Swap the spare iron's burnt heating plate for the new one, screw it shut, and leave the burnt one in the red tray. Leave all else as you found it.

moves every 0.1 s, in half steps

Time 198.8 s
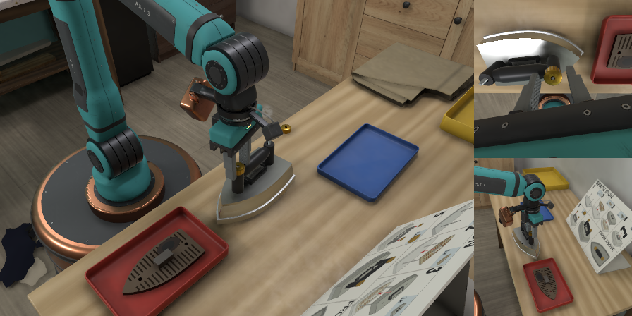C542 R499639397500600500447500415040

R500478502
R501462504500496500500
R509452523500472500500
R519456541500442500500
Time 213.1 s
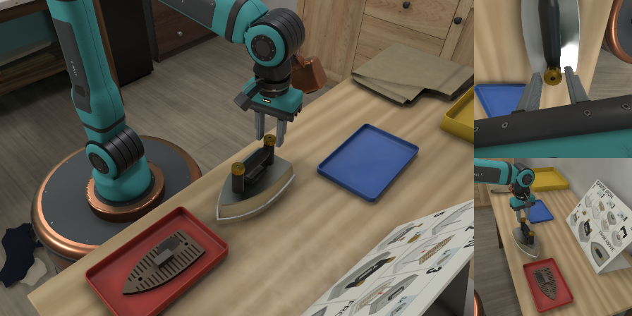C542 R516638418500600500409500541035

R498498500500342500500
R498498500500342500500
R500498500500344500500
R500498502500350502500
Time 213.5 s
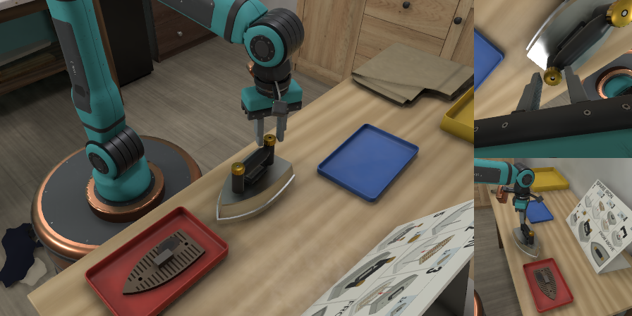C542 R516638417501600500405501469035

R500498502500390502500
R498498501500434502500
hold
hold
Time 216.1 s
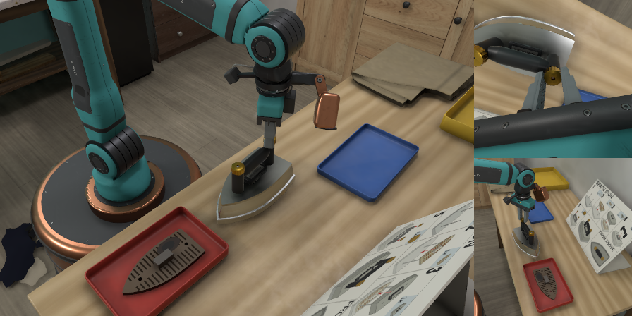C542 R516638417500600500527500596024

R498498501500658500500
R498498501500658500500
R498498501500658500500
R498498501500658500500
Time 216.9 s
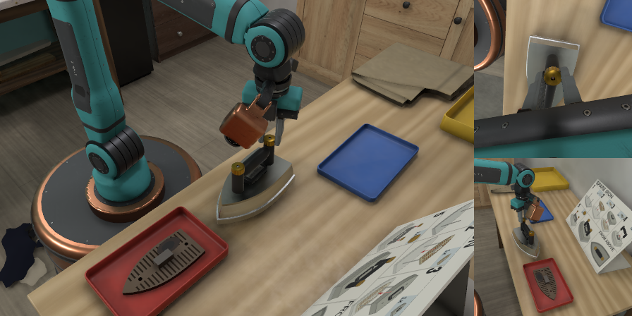C542 R516638417500600500593500463024

R498498501500658500500
R498498501500658500500
R498498501500656500500
R498498501500656498500
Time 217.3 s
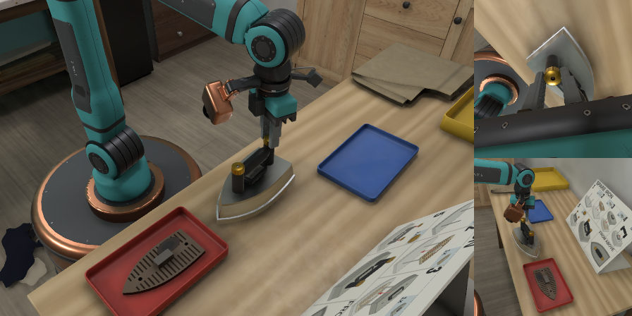C542 R516638417500600500534500406024

R500498502500650498500
R500498502500612498500
R498498501500566500511
hold
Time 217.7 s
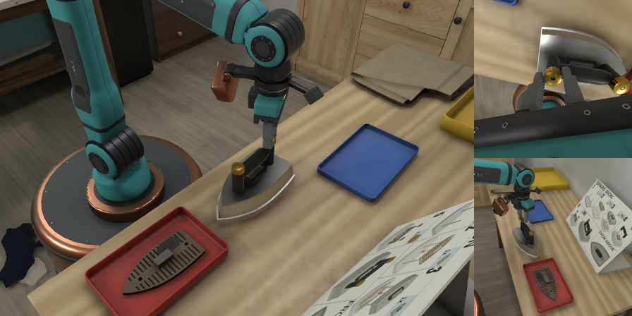C542 R516638417500600500472500404028

R498498500
hold
R500496500500492500500
R500496502500454500500
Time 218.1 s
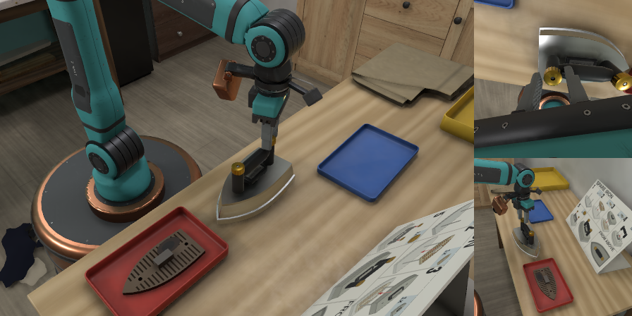C542 R516638417500600500466500406035

R498496501500408500500
R498498501500370500500
R498498500500352500500
R498498500500346500500
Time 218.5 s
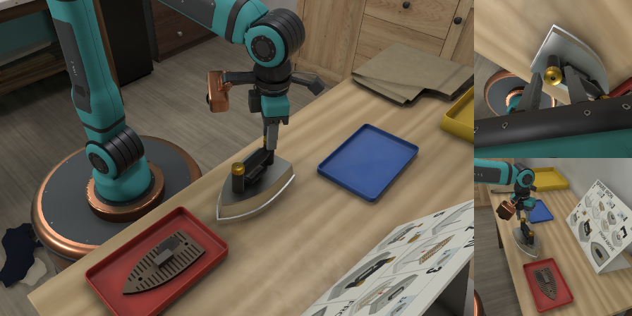C542 R516638418500600500511500401035

R498498500500344500500
R498498501500342500500
R498498501498342500500
R500498502498342500500
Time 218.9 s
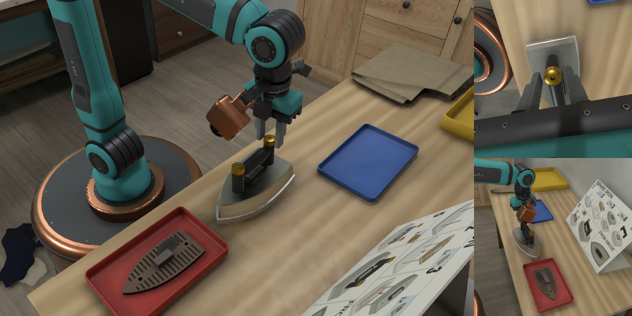C542 R516638417500600500586500450035

R500498502498342500500
R498498501500342500500
R498498501500342500500
R498498501500342498500
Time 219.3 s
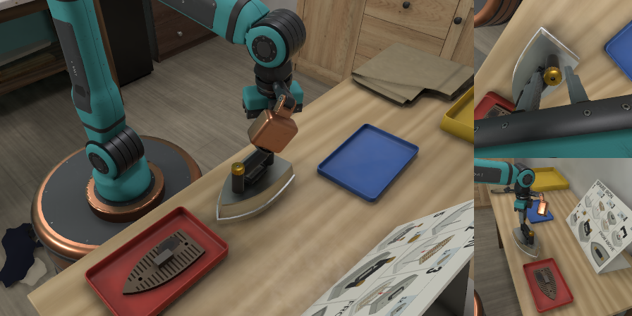C542 R516638418499600500595500531035

R498496500500342498500
R498496500500342498500
R498498500500344500500
R498498501500344500500
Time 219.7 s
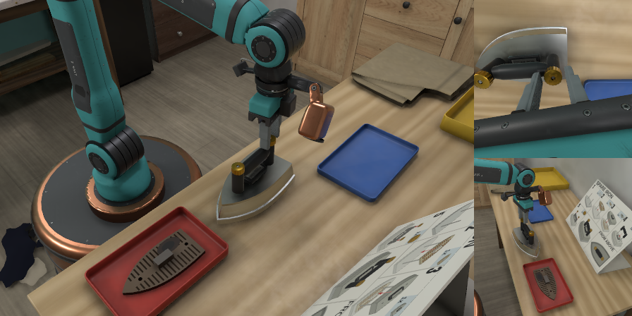C542 R516638417500600500541500591035

R498498501500342500500
R498498501500342498500
R498498500500342498500
R498498500500342498500
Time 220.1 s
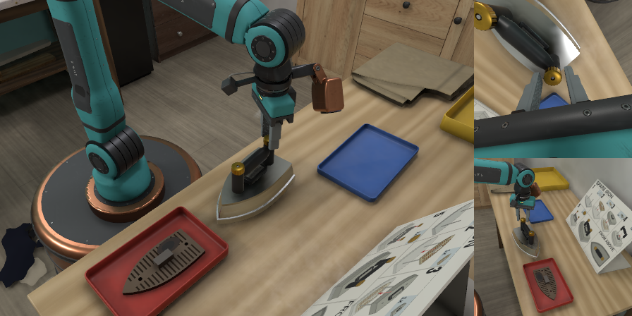C542 R516638418500600500460500591035

R498498500500342500500
R500498502500342500500
R500498502500344500500
R500498502500344500500
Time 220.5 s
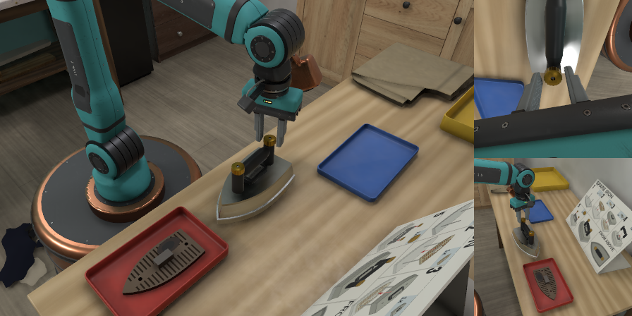C542 R516638418500600500405500531035

R498498500500342500500
R498498500500342500500
R498498500500350500500
R498498501498390501500
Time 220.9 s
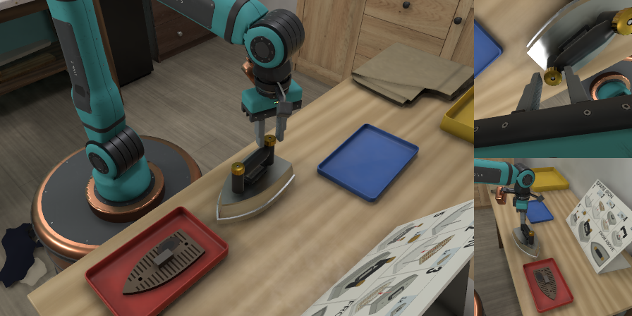C542 R516638417501600500408501460035

R498498501498434501500
hold
hold
hold
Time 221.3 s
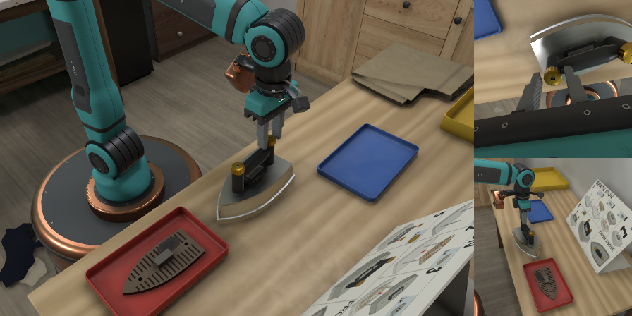C542 R516638417500600500431500428035

hold
R498496501500500500477
hold
hold
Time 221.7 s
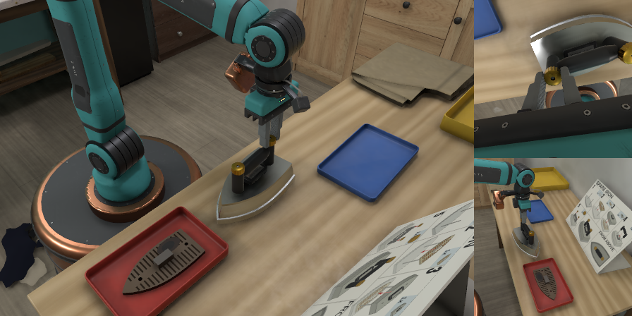C542 R516638417500600500431500428024

hold
R498496500500508498500
R498498500500548498500
R498498500500592498500
R498498500500630498500
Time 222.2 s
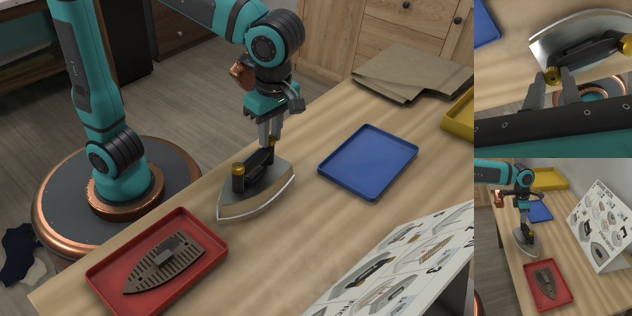C542 R516638417500600500419500442024

R498498501500648498500
R498498501500654498500
R498498501500656498500
R498498500500658498500
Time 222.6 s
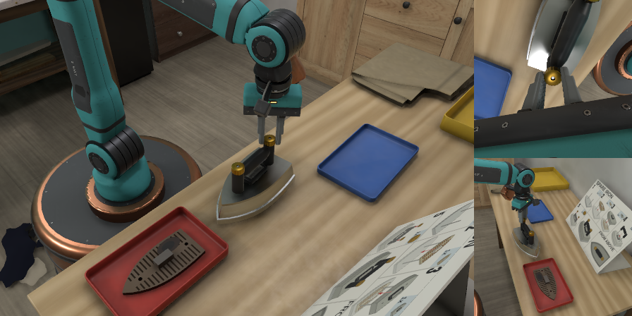C542 R516638418500600500400500507024

R498498500500658498500
R498498500500658498500
R498498500500658498500
R498498500500658500500
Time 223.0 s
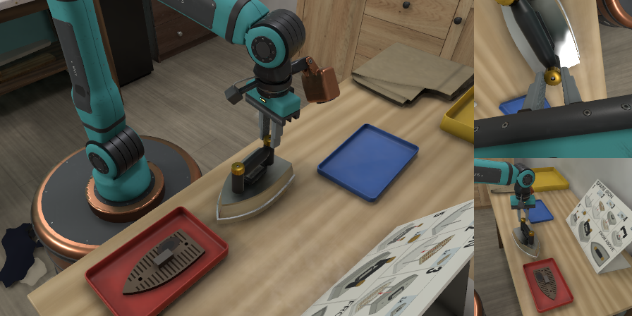C542 R516638417500600500447500585024

R498498501500658500500
R498498501500658500500
R498498501500658500500
R498498501500658500500
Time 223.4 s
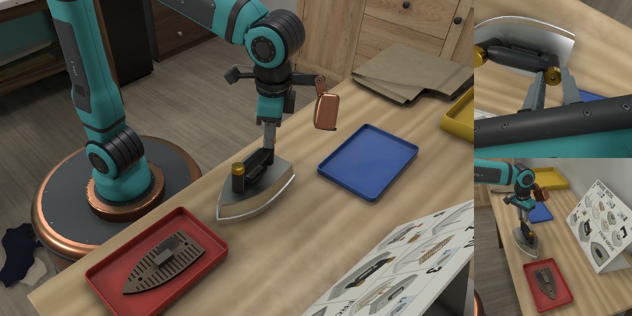C542 R516638417500600500528500596024

R498498501500658500500
R498498501500658500500
R498498501500658500500
R498498501500656500500
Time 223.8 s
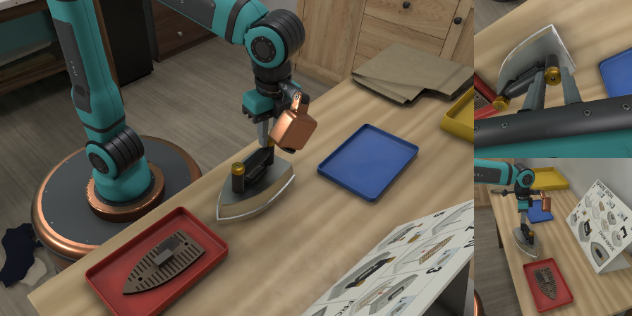C542 R516639417500600500590500544024

R498498501500656500500
R498498501500658500500
R498498501500658500500
R498498501500658500500
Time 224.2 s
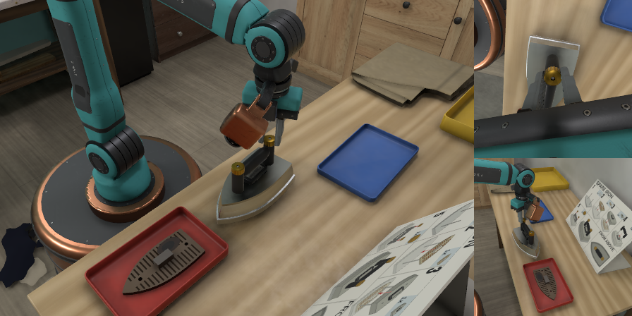C542 R516639417500600500593500463024

R498498501500658498500
R498498501500658498500
R498498501500658498500
R498498501500658500500
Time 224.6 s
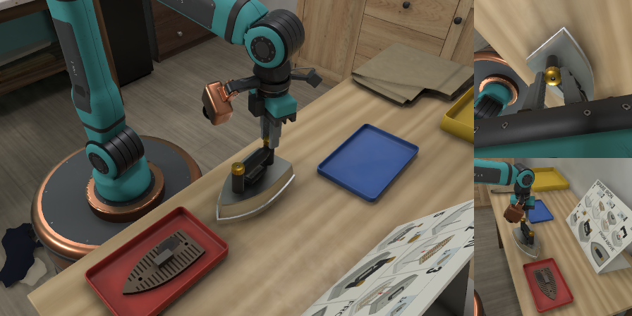C542 R516639417500600500534500406024

R498498501502650500500
R498496501502610500500
R498496501500566500511
hold
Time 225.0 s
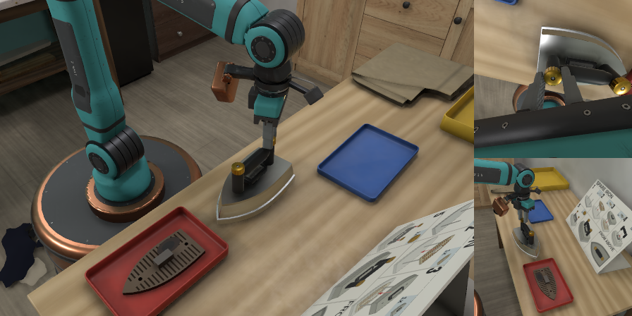C542 R516639418500600500470500405035

R500498500
R500498500
R500498500502492500500
R498498501500452500500
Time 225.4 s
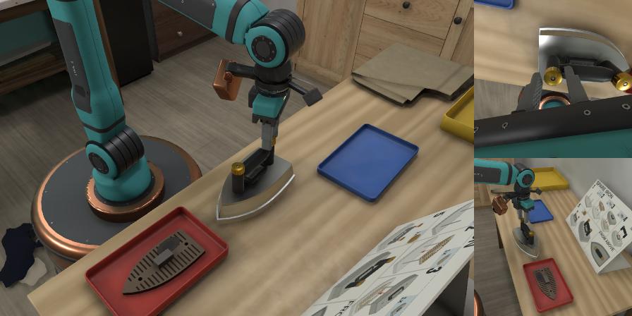C542 R517638417500600500466500406035

R498498501500408500500
R498498501500370500500
R498498501500352500500
R498498500500346500500
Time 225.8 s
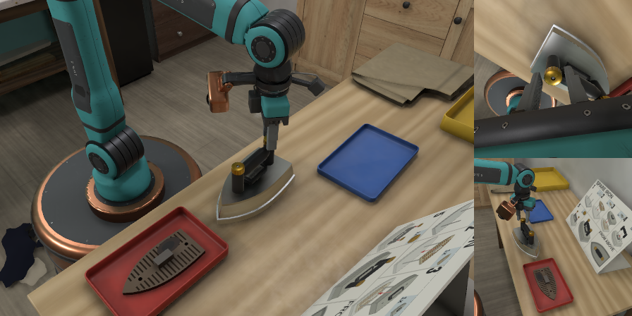C542 R516639418500600500521500402035

R498498500500344500500
R498498500498342500500
R500498502498342500500
R500498502498342500500
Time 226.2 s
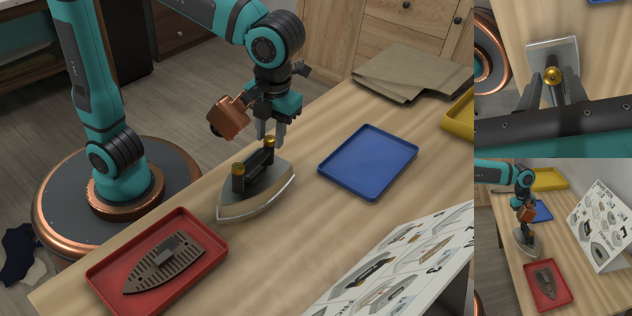C542 R516639417500600500586500450035

R498498501500342500500
R498498501500342500500
R498498501500342500500
R498496501500342498500
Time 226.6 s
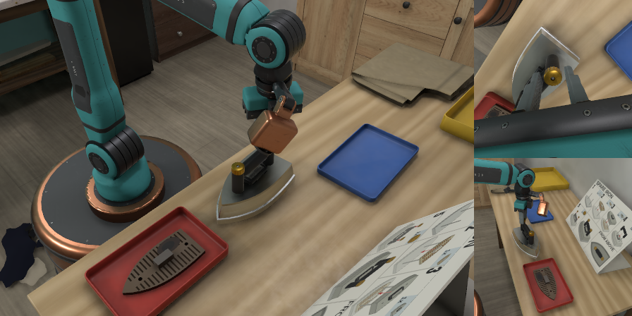C542 R516639418500600500595500531035

R498496500500342498500
R498496500500342498500
R498498500499342498500
R498498501498344500500
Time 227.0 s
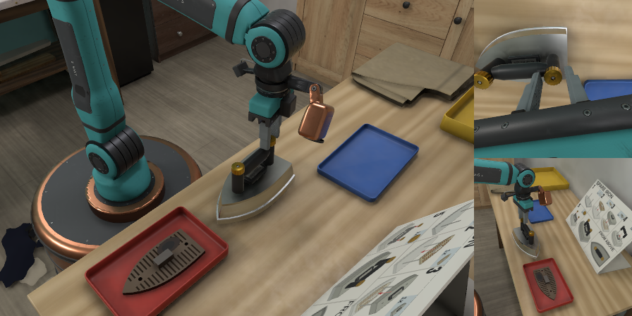C542 R516638417500600500541500591035

R498498501500344500500
R498498501500342500500
R500498500500342500500
R498498500500342500500
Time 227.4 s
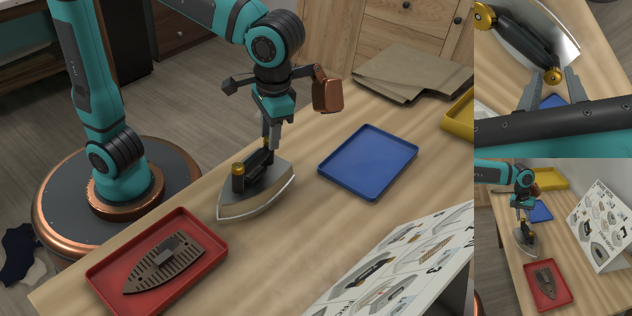C542 R516639417500600500460500591035

R498498501500342500500
R498498501500342500500
R498498501500342500500
R498498500500344500500
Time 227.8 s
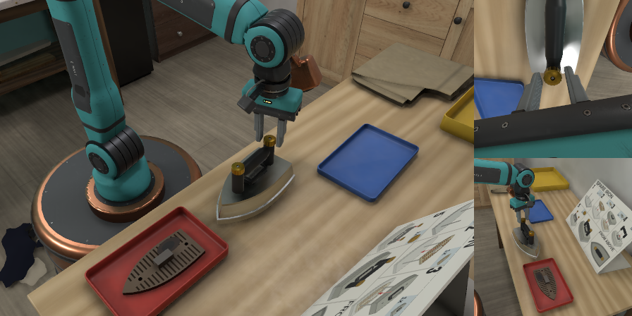C542 R516639418500600500405501531035

R498498500500344500500
R500498500500342502500
R500498502500350502500
R500498502500388502500
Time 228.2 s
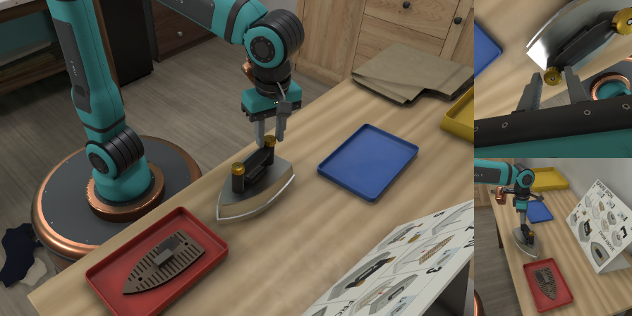C542 R516639417500600500413500451035

R498498501500434500500
hold
hold
hold
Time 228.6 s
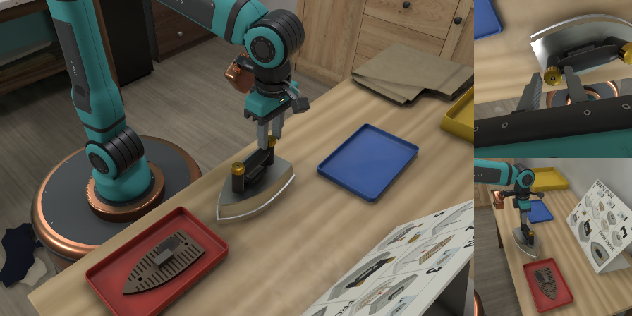C542 R516639418500600500431500428035

hold
R498498500500500500477
hold
hold
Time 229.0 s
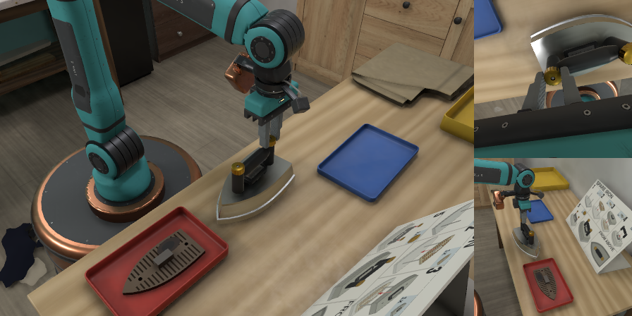C542 R516639417500600500431500428024

hold
R498498500500508500500
R498498501500548500500
R498498501500592500500
R498498501500630500500
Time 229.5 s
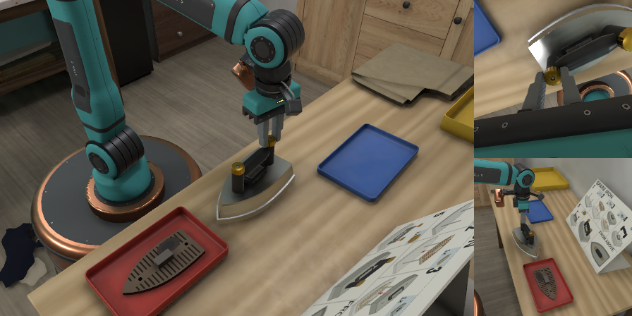C542 R516639418500600500419500442024

R498498500500648500500
R498498500500654500500
R498498500500656500500
R498498500500658500500
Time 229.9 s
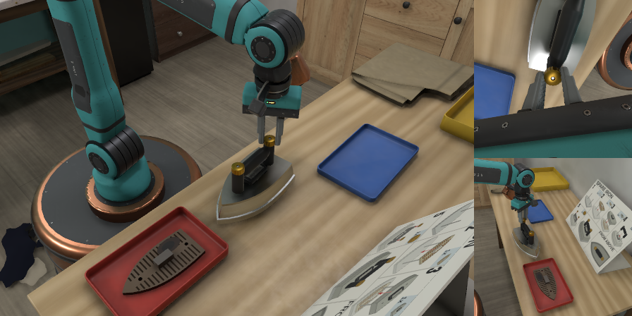C542 R516639418500600500404500527024

R498498500500658500500
R498498501500658500500
R498498501500658498500
R498498501500658498500
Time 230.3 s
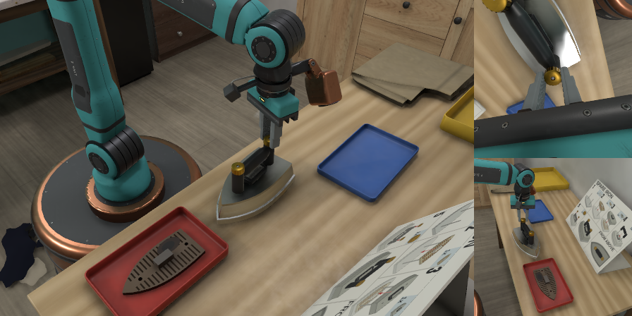C542 R516639417500600500456500590024

R498498501500658498500
R498498501500658498500
R498498501500658500500
R498498501500658500500
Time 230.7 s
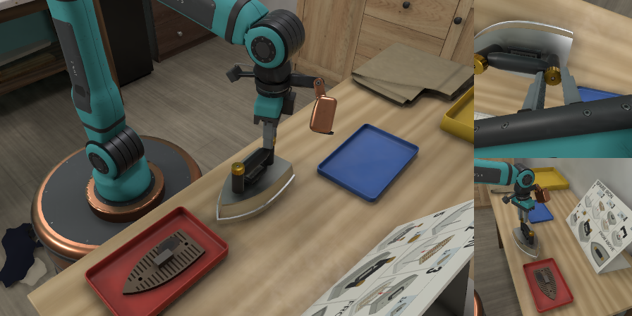C542 R516639417500600500537500593024

R498498501500658500500
R498498501500658500500
R498498501500656498500
R498498501500656498500
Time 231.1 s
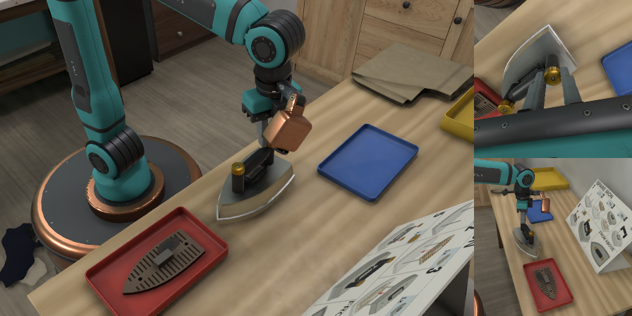C542 R516639417500600500594500534024

R498498501500658498500
R498498501502658499500
R498498501502658499500
R498498501502658499500
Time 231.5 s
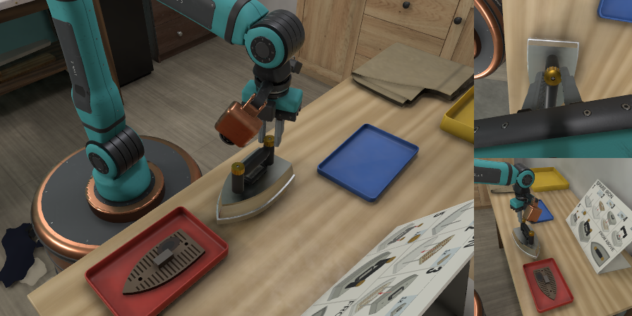C542 R516639417500600500588500453024

R498498501500658500500
R498498501500658500500
R500498502502658500500
R500498502502658500500
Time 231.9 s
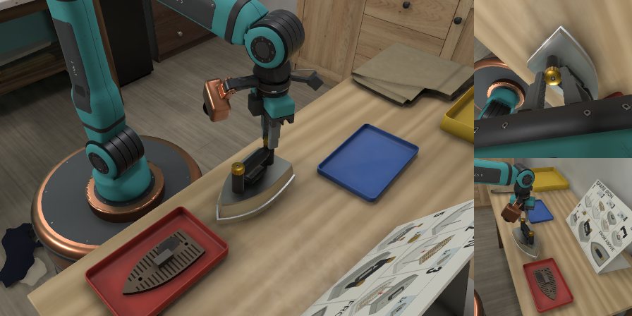C542 R516639417500600500524500403024

R500498502502650500500
R498498501502610500500
R498498501500566498511
hold
